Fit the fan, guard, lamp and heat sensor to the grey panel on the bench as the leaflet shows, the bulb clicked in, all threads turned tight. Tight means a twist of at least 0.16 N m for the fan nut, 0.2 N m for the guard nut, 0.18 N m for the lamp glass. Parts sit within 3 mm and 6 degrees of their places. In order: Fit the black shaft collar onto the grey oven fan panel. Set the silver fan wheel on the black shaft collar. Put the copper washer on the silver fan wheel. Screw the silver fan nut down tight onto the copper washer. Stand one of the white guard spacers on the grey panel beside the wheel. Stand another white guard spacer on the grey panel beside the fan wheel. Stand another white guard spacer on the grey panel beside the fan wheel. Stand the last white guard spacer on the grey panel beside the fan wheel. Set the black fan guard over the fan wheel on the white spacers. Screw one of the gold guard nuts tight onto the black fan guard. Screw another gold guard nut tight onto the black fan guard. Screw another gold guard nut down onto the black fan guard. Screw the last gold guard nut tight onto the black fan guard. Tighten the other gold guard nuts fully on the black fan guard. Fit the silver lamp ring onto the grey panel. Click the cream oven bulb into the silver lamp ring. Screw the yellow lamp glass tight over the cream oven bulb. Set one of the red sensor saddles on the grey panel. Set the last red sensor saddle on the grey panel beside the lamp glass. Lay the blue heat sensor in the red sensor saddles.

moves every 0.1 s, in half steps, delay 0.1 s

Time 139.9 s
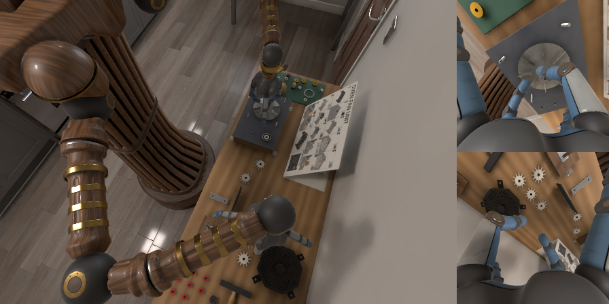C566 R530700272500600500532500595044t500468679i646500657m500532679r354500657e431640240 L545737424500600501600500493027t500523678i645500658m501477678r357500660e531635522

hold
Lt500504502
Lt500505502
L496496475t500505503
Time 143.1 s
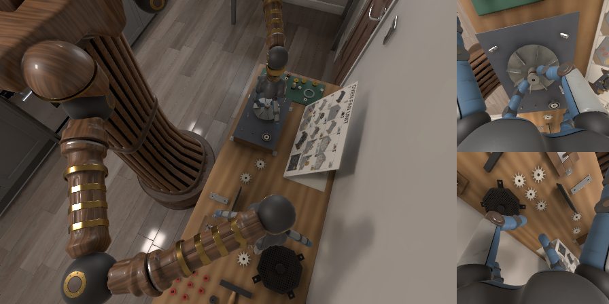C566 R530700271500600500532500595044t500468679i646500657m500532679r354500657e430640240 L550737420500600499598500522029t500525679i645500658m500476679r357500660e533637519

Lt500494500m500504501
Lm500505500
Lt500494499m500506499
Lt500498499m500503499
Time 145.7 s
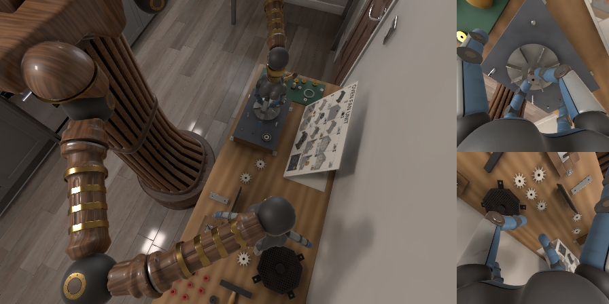C566 R530700271500600500532500595044t500468679i646500657m500532679r354500657e430640240 L550737419500600500593500463017t500518678i616500677m498481678r376500674e533634518

L498498506500486500500t500501500m500499500r499500500
L499498504500472500500t500501500r502500501
L499498504500460500500t500501500m500498500
L499500504500454500500t500501499m500498499r502500501
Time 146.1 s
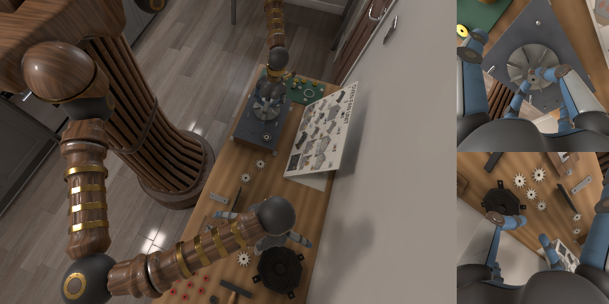C566 R530700271500600500532500595044t500468679i646500657m500532679r354500657e430640240 L550737420500600500598500478022t500521679i616500677m498479679r376500674e533634518

L497500501501454498500t500503499i504500498m500497499r499500499e500520500
L498498499501454498500t500503499r497500498
L497498501500454500500t500499500i530500481m502498501r483500488
L497498501500470500500t500497501m502498501r478500484
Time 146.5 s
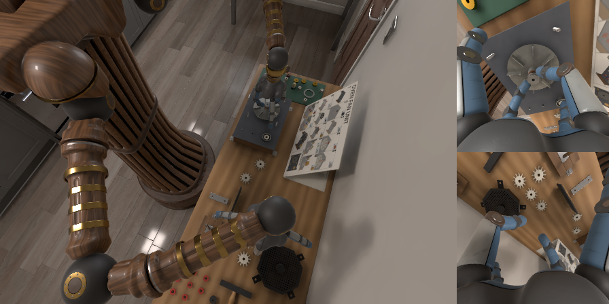C566 R530700271500600500532500595044t500468679i646500657m500532679r354500657e430640240 L550737420500600500599500513028t500524678i619500675m498476678r375500673e533637519

Lm502498501
Lt500496500
Lt500497498m500505498r497500497
Lt500487492i496500503m500519490r502500502
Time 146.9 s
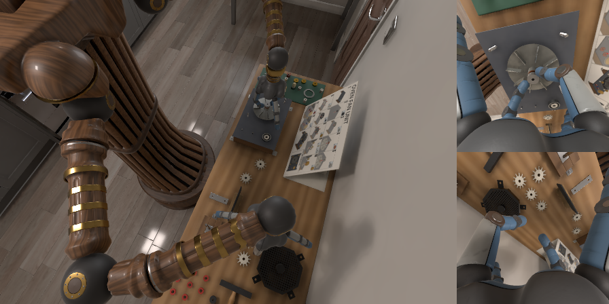C566 R530700271500600500532500595044t500468679i646500657m500532679r354500657e430640240 L550737420500600500598500522026t500520679i645500658m500475679r355500658e533638519

Lt500479486i493500506m500531481r507500506
Lt500476485i492500506m500532479r508500506
L497498501i492500506r508500506
L497498501500510500500i492500506r508500506
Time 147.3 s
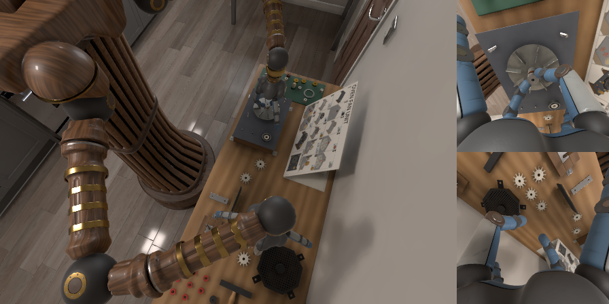C566 R530700271500600500532500595044t500468679i646500657m500532679r354500657e430640240 L550737420500600500598500522018t500518677i640500663m499480676r360500663e533638519

L497498501500522500500i492500505m502530480r508500505
L497498501498526499500i492500505r508500505
L497498501498526499500i492500505r508500505
L497498501499528502500i492500505m505530480r508500505
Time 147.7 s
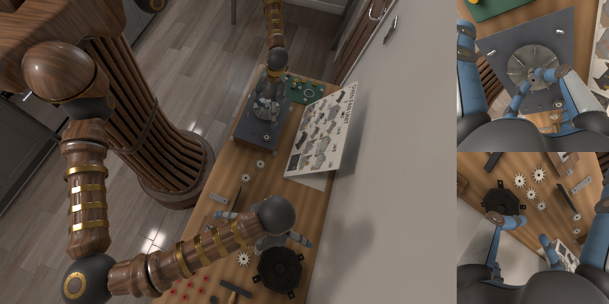C566 R530700271500600500532500595044t500468679i646500657m500532679r354500657e430640240 L550737420500600500600500508018t500518677i629500670m497480676r371500670e533637519

L498498499499528502500i491500505r508500505
L498498499500528500500i492500504m507530480r508500504
L498498499500528500500
L497498497498528499500i495500502m502529481r504500502
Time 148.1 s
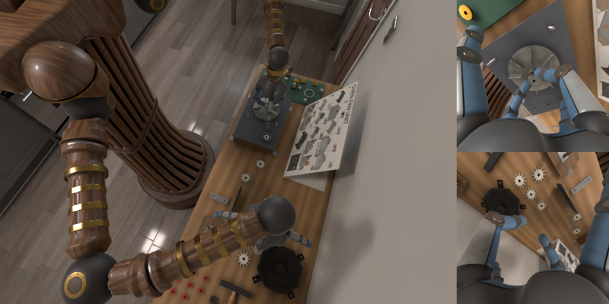C566 R530700271500600500532500595044t500468679i646500657m500532679r354500657e430640240 L550737421500600500600500490016t500517677i620500675m500481676r379500675e533636519

L495496496498528499500r504500501
L495498496500528500500
L495498496500526500500
L495498496498518499500
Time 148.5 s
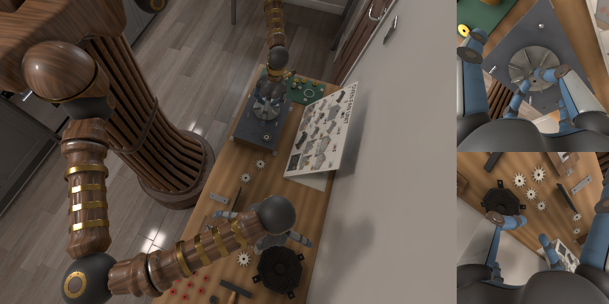C566 R530700271500600500532500595044t500468679i646500657m500532679r354500657e430640240 L550737421500600500596500471017t500517677i616500677m498481676r385500677e533635518

hold
Lt499478485m506529480
L495498496499502502500
hold
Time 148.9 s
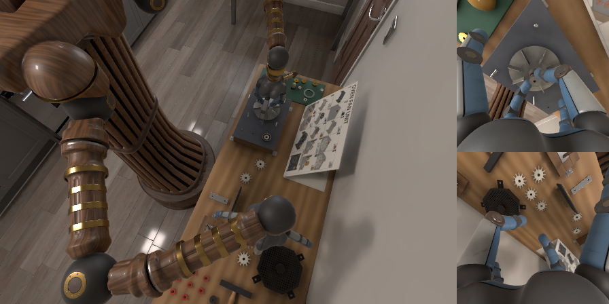C566 R530700271500600500532500595044t500468679i646500657m500532679r354500657e430640240 L550737421501600500593500464017t500517677i616500677m497481676r385500677e533634519

hold
L497498501500500500500
hold
Lt499478486m508529480
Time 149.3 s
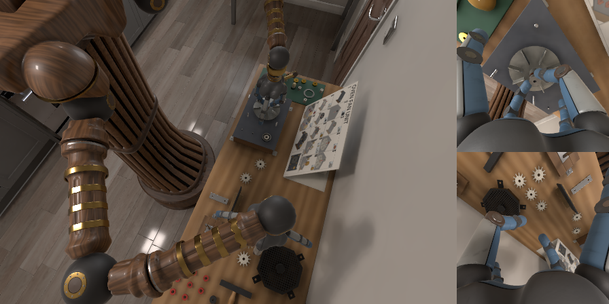C566 R530700271500600500532500595044t500468679i646500657m500532679r354500657e430640240 L550737421500600500593500464017t500517677i616500677m497481676r385500677e533634518

Lt499479486m509529480
L497498501500500500500t499479486
Lt498479486
Lt498479486m509529480
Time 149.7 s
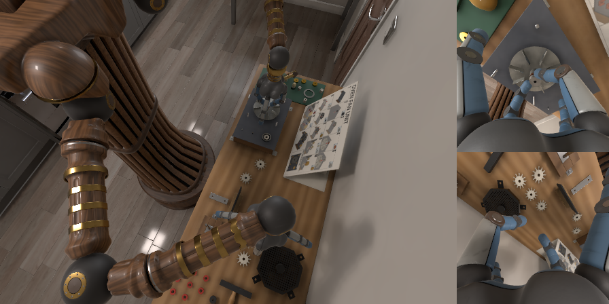C566 R530700271500600500532500595044t500468679i646500657m500532679r354500657e430640240 L550737421500600501594501465017t500517677i616500677m497481676r385500677e533634518

Lt499479486m510529480
Lt498479486
L497498501500500500500t498479486
Lt498479486
Lt498479486m510529480
Lt498479486
L497498501498500499500t499487492m504518489
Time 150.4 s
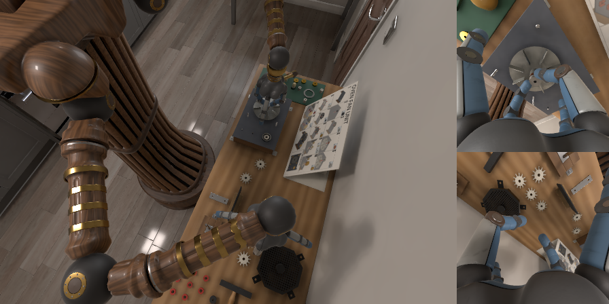C566 R530700271500600500532500595044t500468679i646500657m500532679r354500657e430640240 L550737421500600501594501466017t500517677i616500677m497481676r385500677e533634518

L494498498498496499500t500498499m501503499
L493498495498486499500t500501500m500499500
L494498493498472499500t500501500m500498500
L495498496500460500500t500500499
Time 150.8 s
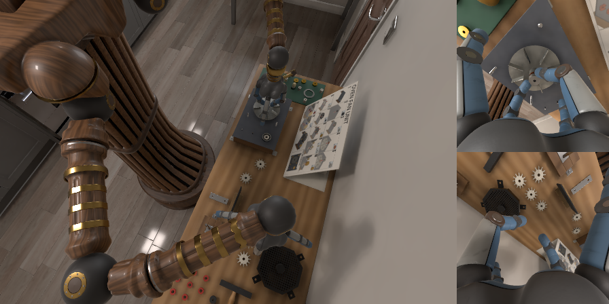C566 R530700271500600500532500595044t500468679i646500657m500532679r354500657e430640240 L550737420500600500597500477022t500520678i616500677m498479677r385500677e533635519

L496498499500454500500
L497500501500452500500t500501499i504500498m500499500r496500498
L499500502500452500500
L499498502500462500500t500495498i528500482m502506498r471500483
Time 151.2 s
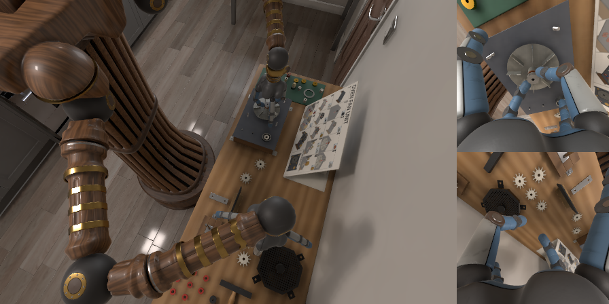C566 R530700271500600500532500595044t500468679i646500657m500532679r354500657e430640240 L550737419500600500599500513025t500522678i618500676m498477677r383500676e533637518

L497498501500480500500t500485493i520500488m502519490r479500488
Lt500477486i508500496m502531480r492500495
Lt500478486i493500505m501530480r508500505
L499498504500506500500i492500505r508500505
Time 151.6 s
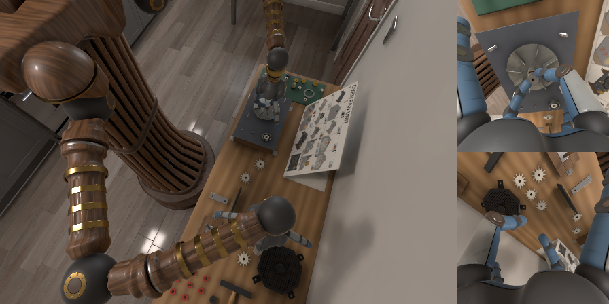C566 R530700271500600500532500595044t500468679i646500657m500532679r354500657e430640240 L550737419500600500597500522018t500518677i635500666m498480676r365500666e533637518

L499498504500516500500i492500505r508500505
L497498503500522500500t500480488i492500505m502528482r508500505
L497498503498526499500t500485492i492500505m504520488r508500505
L497498501498528499500t500487493i491500504m505518490r509500504
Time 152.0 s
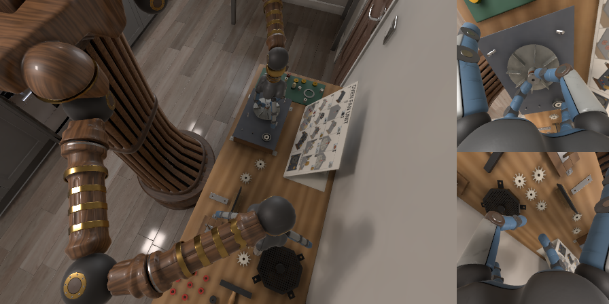C566 R530700271500600500532500595044t500468679i646500657m500532679r354500657e430640240 L550737420500600500600500508018t500518677i624500673m495480676r377500673e533636519

L497498501500528500500t500484491i493500503m507521487r508500504
L499500504500526500500t500481488i495500502m508525484
L499500504500526500500t500479486i497500501m508528481
L497498503500528500500t500478486i498500501m509530480
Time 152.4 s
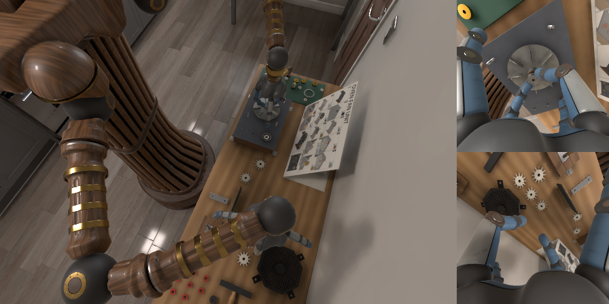C566 R530700271500600500532500595044t500468679i646500657m500532679r354500657e430640240 L550737420500600500600499490019t500519677i617500676m494480676r384500677e533635518

L497498501499528502500
L499498504499526502500t499478486m511529480
L500498506500526500500
L499498508501522498500
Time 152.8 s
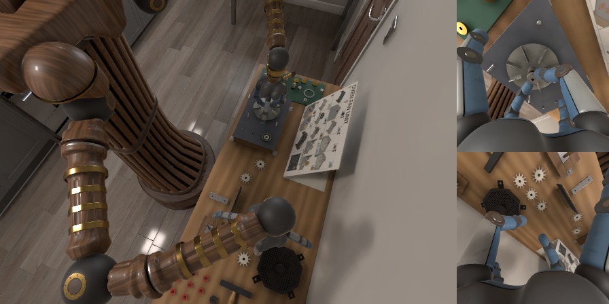C566 R530700271500600500532500595044t500468679i646500657m500532679r354500657e430640240 L550737419500600500595500468017t500518677i615500677m493481676r384500677e533634518

L500498506500512500500
Lt499479486m512528481
hold
Lt499479486
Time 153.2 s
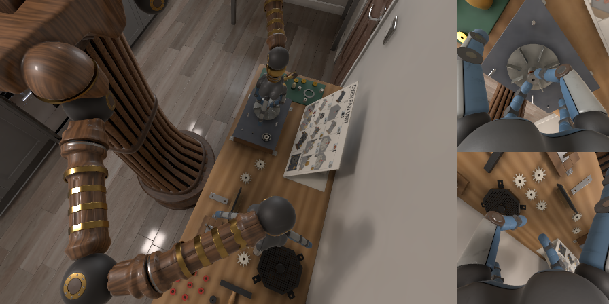C566 R530700271500600500532500595044t500468679i646500657m500532679r354500657e430640240 L550737420500600500593500463017t500518677i615500677m496481676r384500677e533634518

L498498506500496500500t499487492m504518489
L498498506500490500500t500498499m500503499
L498498506500486500500t500501500m499499500
L499500504500484500500t500501500m499498500
L499500504500486500500t500501499
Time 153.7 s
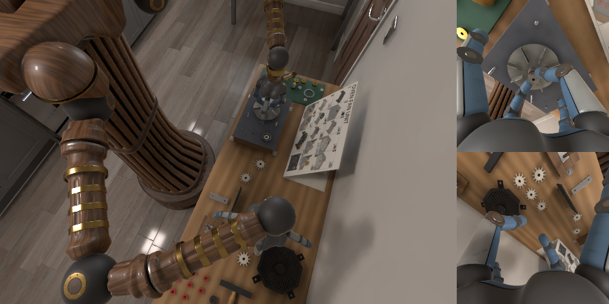C566 R530700271500600500532500595044t500468679i646500657m500532679r354500657e430640240 L550737420500600500595500470021t500520678i615500677m496480676r384500677e533634518

hold
hold
hold
L502472505t500504502i524500486m504496503r478500487
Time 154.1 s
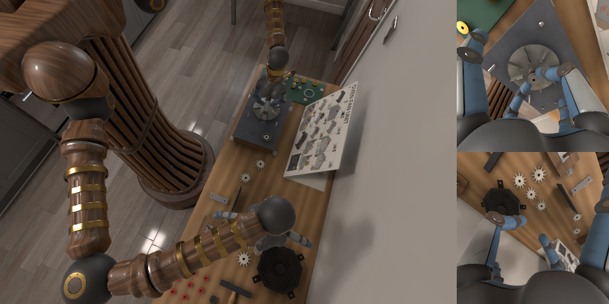C566 R530700271500600500532500595044t500468679i646500657m500532679r354500657e430640240 L550737420500600500597500474023t500522677i615500677m496479676r384500677e533634518

L510450512500496500500i531500480m504499503r470500480
L538456540498490499500t500499500i526500483m504501500r473500482
L571474567498484499500t500487494i507500495m502517491r491500494
L590490585497480501500t500499499i504500497m501502499r495500496
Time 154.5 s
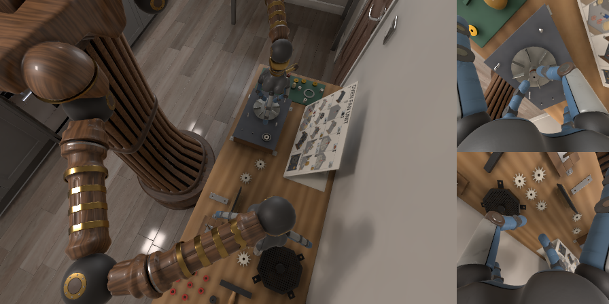C566 R530700271500600500532500595044t500468679i646500657m500532679r354500657e430640240 L554730423500600499597500478028t500524678i642500661m499477678r359500661e531630522

L594498586497480501500t500493496i498500502m500512494r503500502
L594500586496480499500t500506504i503500497m500492505r497500497
L592498586496480499500t500498500i500500499m500502500r500499500
L592498586498480499500t500491496i497500502m500511494r505500504e486520520
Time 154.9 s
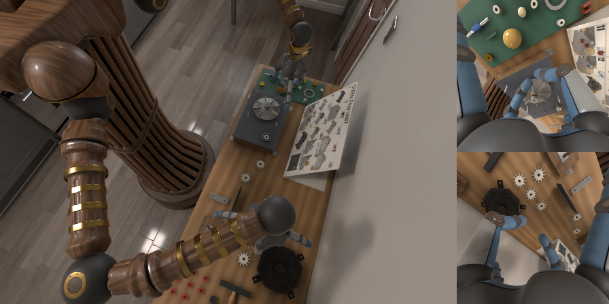C566 R530700271500600500532500595044t500468679i646500657m500532679r354500657e430640240 L574729442499600497600500493011t500517675i644500659m500487674r357500660e525630532

L592498586499478497500t500501500i503500497m500499501r499500499
L592500586499478497500t500505503i505500496m500492504
L594498584499480497500t500509505i506500495m500487507r495500496
L599498578499480497500i505500496
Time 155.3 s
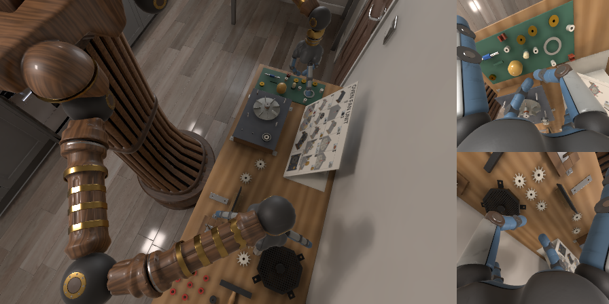C566 R530700271500600500532500595044t500468679i646500657m500532679r354500657e430640240 L595728460500600495600501509012t500518676i640500663m500486675r357500660e522633535

L601498561499480497500i504500496
L598500517499480497500
L591502468497480497500
L565520428500480496500
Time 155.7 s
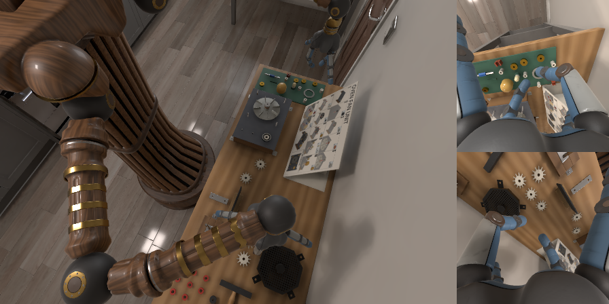C566 R530700271500600500532500595044t500468679i646500657m500532679r354500657e430640240 L617728473501600492597501524024t500522679i645500659m500479679r354500657e527637528

L535538413500482496500
L513554432500484496500
L504560465500488496500
L500552487499492497500
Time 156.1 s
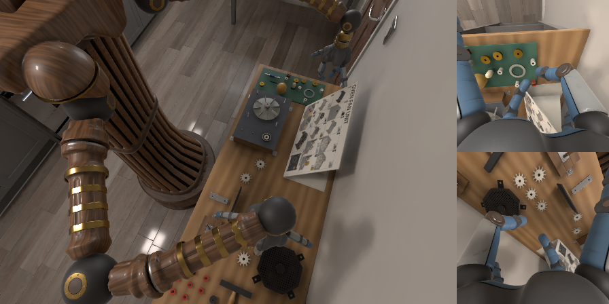C566 R530700271500600500532500595044t500468679i646500657m500532679r354500657e430640240 L628738457503600492592500538024t500522679i646500657m500478679r354500657e535644512

L498536495
L498516499501500498500
L496506499
hold
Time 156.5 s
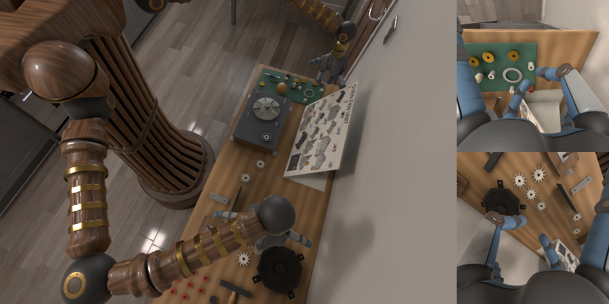C566 R530700271500600500532500595044t500468679i646500657m500532679r354500657e430640240 L628745456504600491592500540024t500522679i646500657m500478679r354500657e536647511

hold
hold
hold
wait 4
L496514500
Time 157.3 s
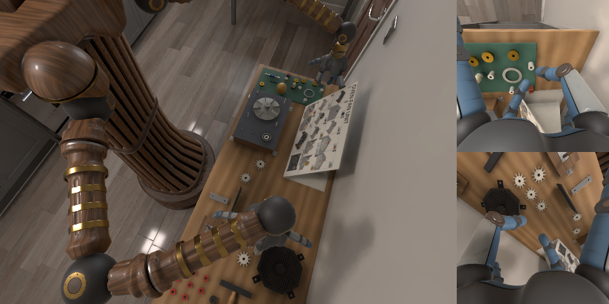C566 R530700271500600500532500595044t500468679i646500657m500532679r354500657e430640240 L628745456504600492592500540024t500522679i646500657m500478679r354500657e536647511

L495532502498500499500
L497544503
L499544504
L497536503
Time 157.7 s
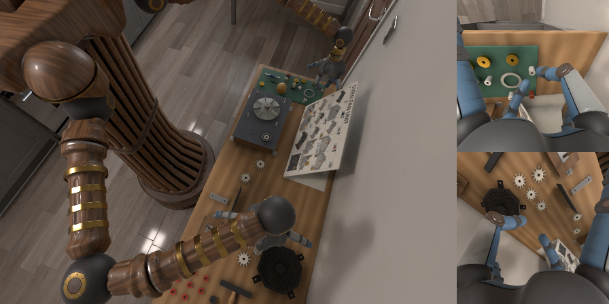C566 R530700271500600500532500595044t500468679i646500657m500532679r354500657e430640240 L627754456504599491592500540024t500522679i646500657m500478679r354500657e535652509

L497524503
hold
L498502499
hold
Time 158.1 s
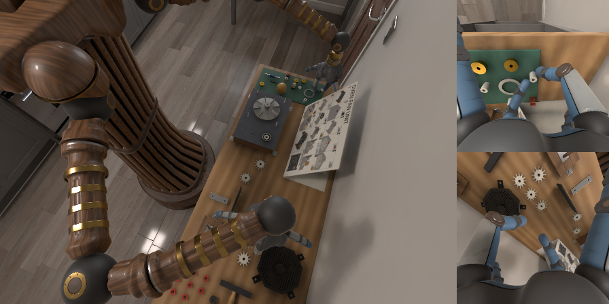C566 R530700271500600500532500595044t500468679i646500657m500532679r354500657e430640240 L627757456504599491592500540024t500522679i646500657m500478679r354500657e535654509

L497498501t500497500m500503500
Lt500495500m500505500
Lt500495500
Lt500495500m500505500
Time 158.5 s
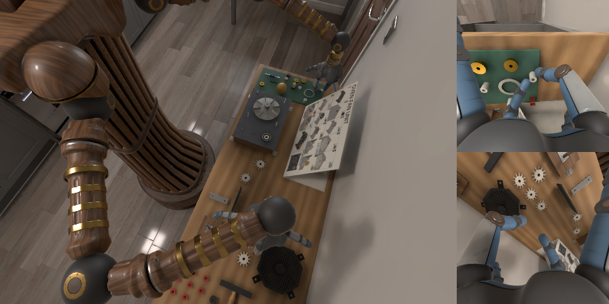C566 R530700271500600500532500595044t500468679i646500657m500532679r354500657e430640240 L627757456504599491592500540018t500518679i646500657m500481679r354500657e535654508

Lt500495500m500505500
Lt500495500m500505500
Lt500497498i499500501m500506497r502500501
Lt500494495i494500505m500511492r505500504
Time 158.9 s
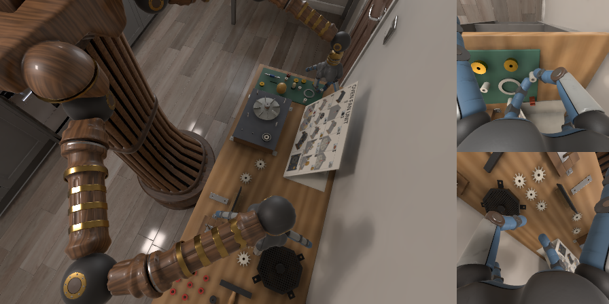C566 R530700271500600500532500595044t500468679i646500657m500532679r354500657e430640240 L627757456504599491592500540011t500515680i646500657m500484680r354500658e535654509

Lt500491493i492500506m500516489r507500506
Li492500506m500514491r508500506
Lt500490495i492500506r508500506
Li492500506m501513493r508500506
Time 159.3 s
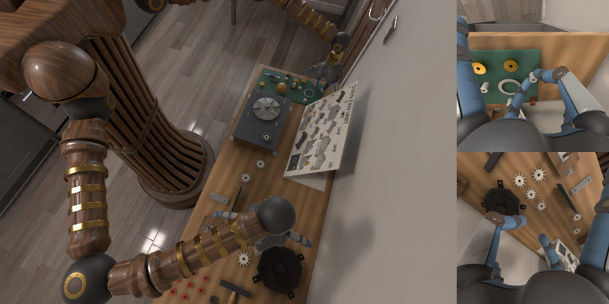C566 R530700271500600500532500595044t500468679i646500657m500532679r354500657e430640240 L627757456504599491592500540010t500515678i638500663m500486678r362500664e535654508

Li492500505r508500505
L497494501i492500505r508500505
L497470501i492500505r508500505
L495442507500502500500i492500505r508500505
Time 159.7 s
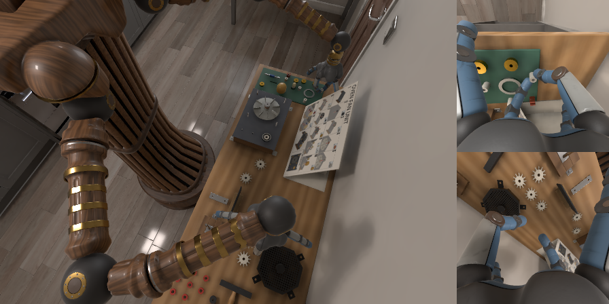C566 R530700271500600500532500595044t500468679i646500657m500532679r354500657e430640240 L627756456504599491592500540010t500515678i629500670m500485678r371500670e535654509

L486416525500514500500i492500504r509500505
L474402546500526500500i492500504r509500504
L459414570497532501500i493500504
L442438581499534502500r504500502
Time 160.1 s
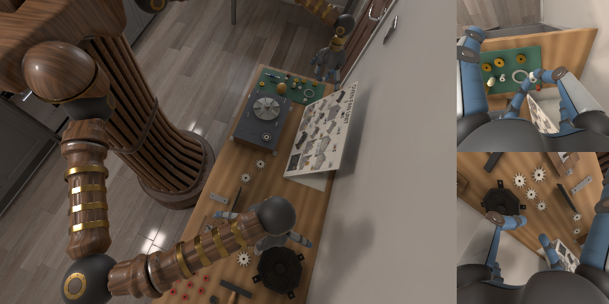C566 R530700271500600500532500595044t500468679i646500657m500532679r354500657e430640240 L624738463504599491596499528010t500515678i619500675m500485678r381500676e533644517

L416460541499534502500
L399472486499534502500
L396486440499536502500
L406494414499536502500e500500500
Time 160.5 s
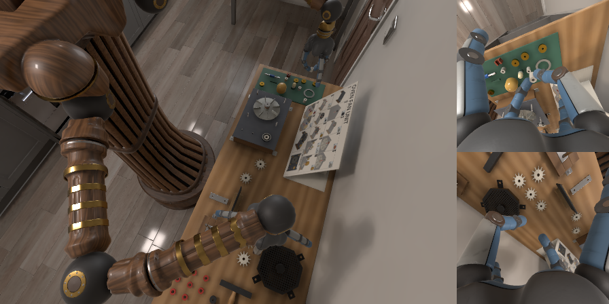C566 R530700272500600500532500595044t500468679i646500657m500532679r354500657e430640240 L603730465501599490600498499010t500515678i616500677m500485678r384500677e522636536

L412498403501534503500e513504483
L416500400500534504500
L418500405499532504500
L424498412499530502500
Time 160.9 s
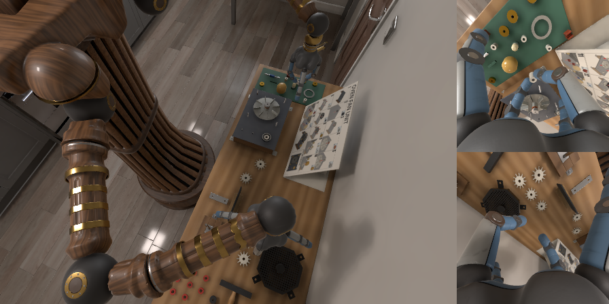C566 R530700271500600500532500595044t500468679i646500657m500532679r354500657e430641240 L585730443498600490596500474010t500515678i616500677m500485678r384500677e525635532

L434500426499526502500
L448502440499522502500
L466510464497512501500
L483516483497504501500
